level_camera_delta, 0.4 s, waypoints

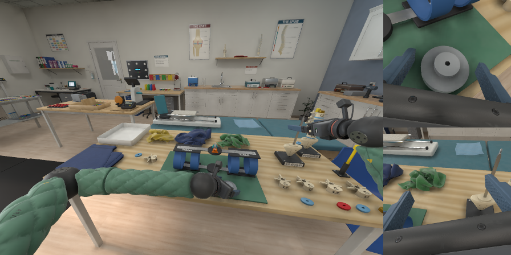R 498 221 523, -5 29 95, 98 -17 10, 110. L 170 494 440, 64 57 51, 63 0 -78, 93. Base. Camera 536, 0 41 91, 100 0 0

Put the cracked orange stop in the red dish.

R500500500500500500500 L486348525497454502500 B500500500
